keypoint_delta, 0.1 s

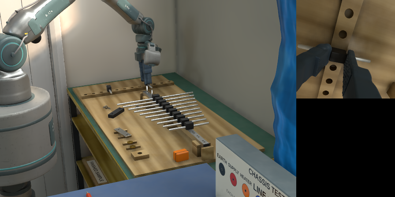R -32 658 2106, 4 100 -8, 34 -9 -94, 26. Base. Camera 707, -2 33 94, 100 5 0

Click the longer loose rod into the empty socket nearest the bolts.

R502470494503499492496501509 B500500500
